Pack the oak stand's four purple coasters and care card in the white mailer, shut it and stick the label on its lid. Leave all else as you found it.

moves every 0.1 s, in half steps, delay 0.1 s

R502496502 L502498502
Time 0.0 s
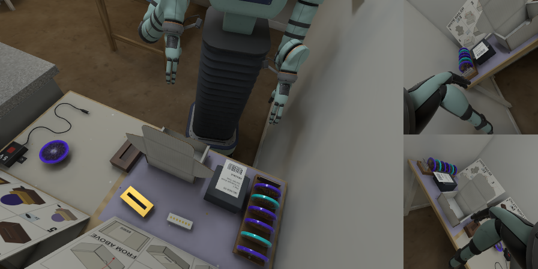C557 R492619389500600500488500401081t513490603i518589604m503590605e462625455 L582640369500600500512500599081t513510603i518411604m503410605e613637446

B502497498
B507489492
B514478485
B521468478
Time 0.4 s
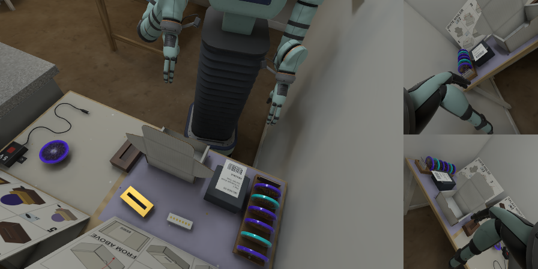C557 R489618389499600500486500401081t513490603i518589604m503590605e459625455 L579640367499600500514500599081t513510603i518411604m503410605e610637444

B527459472
B531453467
B533449464
L502496502 B533448463
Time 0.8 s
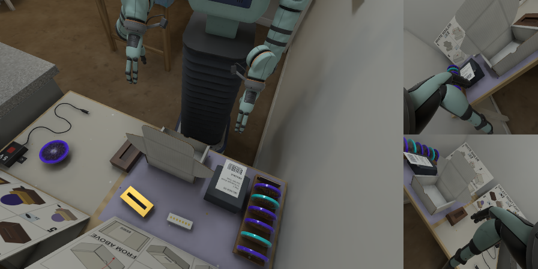C557 R458619386500600500477500403081t513490603i518589604m503590605e439625455 L546640356500600500523500597081t513510603i518411604m503410605e588637432

B532449465
B530453467
B526459471
B521467477
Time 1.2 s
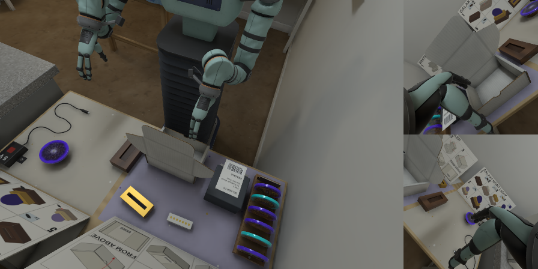C557 R425619387500600500467500406081t513490603i518589604m503590605e413625457 L509640348500600500533500594081t513510603i518411604m503410605e559637418

B515477484
B508488492
hold
hold
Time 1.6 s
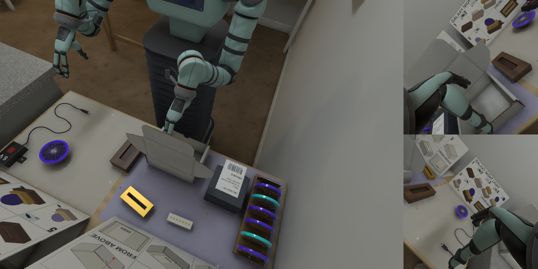C557 R412619388501600500463500407081t513490603i518589604m503590605e400625459 L494640346501600500537500593081t513510603i518411604m503410605e544638413

hold
hold
hold
hold
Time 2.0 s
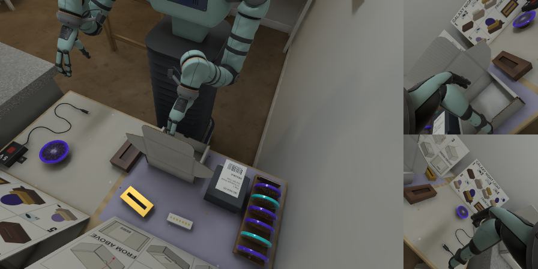C557 R413619388500600500464500407081t513490603i518589604m503590605e400625460 L496640346500600500537500593081t513510603i518411604m503410605e544637413

hold
hold
hold
R504496500 L508496499m500501500
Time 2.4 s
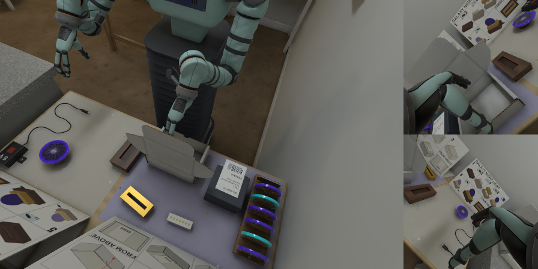C557 R413619388500600500464500407081t513490603i518589604m503590605e400625460 L495640346500600500537500593081t513510603i518411604m503410605e544637413

R509494491499500494500t500506501i500494501m500494500 L529492485498500498500t500494501i500506501m500506500e530496477
R518490482499500486500t500511501i500489501m500488500 L553486471497500494500t500489501i500511501m500512500e566492453
R531486471496500480500t500511501i500488501m500488500 L582480456497500492500t500489501i500512501m500512500e589482441
R540482460495500474500t500512500i500489500m500488500 L601476446495502492500t500488500i500511500m500512500e586478451
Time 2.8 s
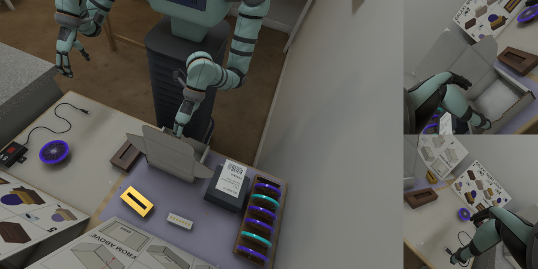C557 R416618385507600499463502407071t513497605i518580606m503581605e401625457 L503638341503600499537500593071t513503605i518420606m503419605e551637408

R546480455495500470500t500511500i500489500m500488500 L607472443493502493500t500489500i500511500m500512500e573478465
R546480455495502468500t500512500i500489500m500488500 L607472443495500490500t500488500i500511500m500512500
R544480455495502468500t500512500i500489500m500488500 L605472445495500490500t500488500i500511500m500512500
R544480453495502468500t500501500i500499500m500499500e536500460 L603472445493502491500t500499500i500501500m500501500
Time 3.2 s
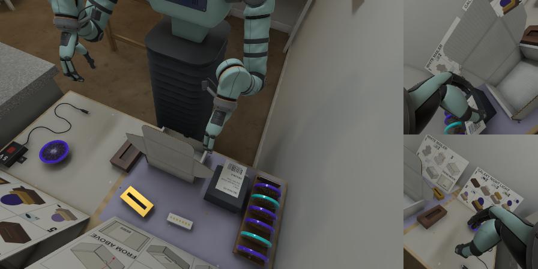C557 R426614375529596496464507407044t513511605i518567606m503567605e405624448 L527633328510599495538501593044t513490605i518433606m503433605e568632399

R546482453495500468500t501511498i500493499m500497499e543502464 L605474443493502491500t500489498i500507499m500503499
R546482453495500468500t500500499i500496500m500497500e541502466 L605474443495500490500t500500499i500503500m500503500
R546482455493502469500t500504500m500495500e539502468 L605474445495500490500t500496500i500505500m500505500
R544482455493502469500t500504500i500497500m500499500e526496475 L603474445493500491500t500493499i500506499m500502500
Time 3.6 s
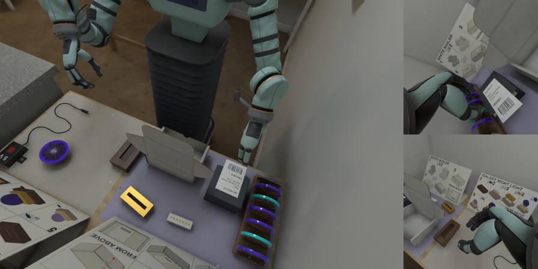C557 R437610363552585493466513407032t513517604i518561605m503562605e413624440 L550627315516598491539502592032t513483604i518439605m504438605e581625394

R540484460495500470500t501522495i500486496m500494498e510492481 L594482450493500491500t502476494i499516496m500507498
R535484464495502474500t499500500i500499500m500499500e501490486 L580494458493502491500t500501500i500501500m500501500
R525488473496502480500t499496501i500503501e497492490 L552518475t500506501i500495501
R515490484497500486500e497494494 L525534489t499512503
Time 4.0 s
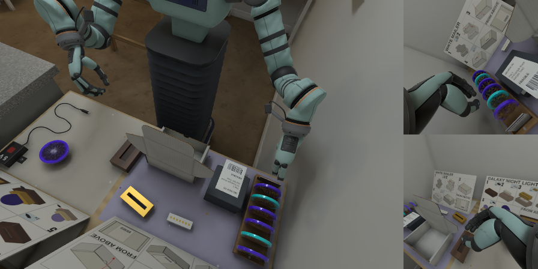C557 R446607354568573490468517407018t513526603i518554604m503559605e416622435 L570626304522597487540503591015t513473602i517447604m504442604e590618391

R506494495e498498498 L508526497
Ri500501500
R498498502
hold
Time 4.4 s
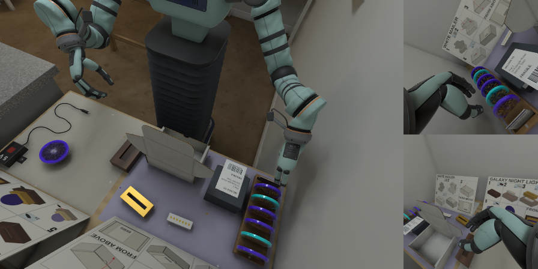C557 R448606352571570490469518407027t512519604i518559606m503560605e415621434 L572631303522597487540503591028t513481604i517441605m503441605e590619393

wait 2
R498496504 L498494504
R497494506 L496492504
L496494504
hold
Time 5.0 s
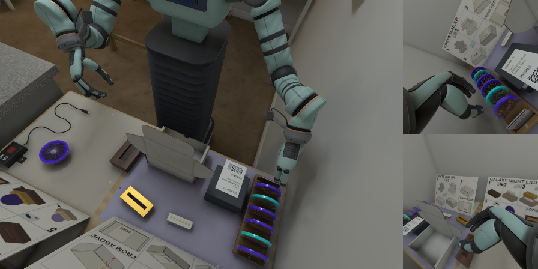C557 R447606352571570490469517407028t512519604i518559606m503560605e415621434 L572630303522597486540504592028t513482604i517441605m503441605e590619393

hold
hold
R500504502e476498504 L500504502e508500497
R498520502e442498508 L500518502e522506498
